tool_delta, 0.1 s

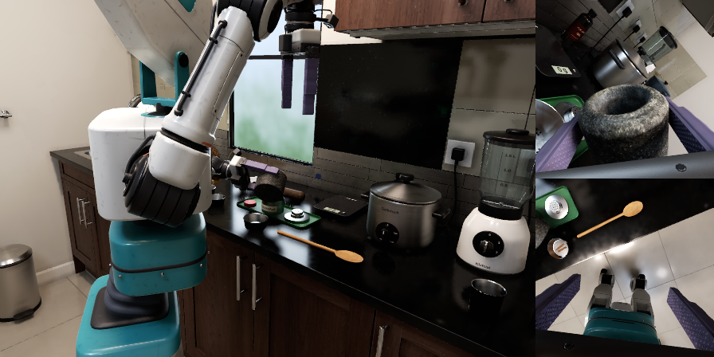R 71 79 867, 0 100 0, 30 0 -95, 128. L 38 373 1192, 92 11 -38, -11 -85 -52, 104. Base. Camera 511, 1 29 96, 100 -2 0

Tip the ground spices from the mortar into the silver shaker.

R499501500500500500500 L492526537502497520490 B500500500
